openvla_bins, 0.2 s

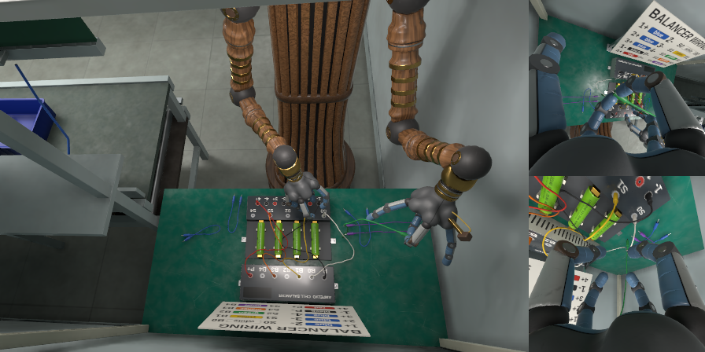R 188 122 1285, 42 66 62, 90 -20 -40, 60, tips 0 -40 179, 40 0 179, 0 40 179, -39 0 178. L 413 181 938, -26 75 61, -48 44 -75, 4, tips 0 12 162, 116 0 177, 1 -13 162, -116 0 177. Base. Camera 1466, -10 -39 -92

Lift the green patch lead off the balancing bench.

128 128 128 128 128 128 79 128 128 128 128 128 128 128 128 128 128 128 128 128 128 128 128 128 128 0 128 128 128 128 128 128 128 128 128 128 128 128 128 128 128
